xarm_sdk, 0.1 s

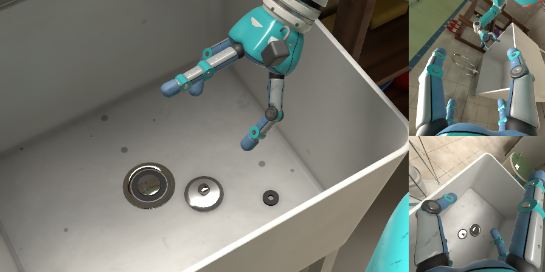R 296 -365 403, 39 61 -69, 74 -65 -16, 88, tips 0 -53 123, 96 0 108, 0 48 123, -96 0 108. L 436 66 532, -16 -98 -7, -94 18 -31, 126, tips 0 73 123, 73 0 123, 0 -73 123, -73 0 123. Camera 201 48 1056, 14 -49 -86, -97 -25 -1
right.set_servo_cartesian([296.1, -364.7, 403.2, -166.7, -45.1, 39.2])
right.set_gripper_position(591)
right.move_thumb(0.0, -53.1, 123.3)
right.move_index(96.5, 0.0, 108.4)
right.move_middle(0.0, 47.9, 123.4)
right.move_ring(-96.4, 0.0, 108.4)
left.set_servo_cartesian([436.1, 65.7, 531.8, -102.8, -71.7, -177.4])
left.set_gripper_position(850)
left.move_thumb(0.0, 72.7, 123.1)
left.move_index(72.8, 0.0, 123.1)
left.move_middle(0.0, -72.8, 123.1)
left.move_ring(-72.8, 0.0, 123.1)

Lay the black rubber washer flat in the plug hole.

right.set_servo_cartesian([298.6, -366.8, 400.3, -163.5, -37.6, 34.1])
right.set_gripper_position(477)
right.move_thumb(0.0, -46.1, 123.3)
right.move_index(96.4, 0.0, 108.5)
right.move_middle(0.0, 35.9, 116.4)
right.move_ring(-96.4, 0.0, 108.5)
left.set_servo_cartesian([436.2, 65.7, 531.9, -102.8, -71.7, -177.4])
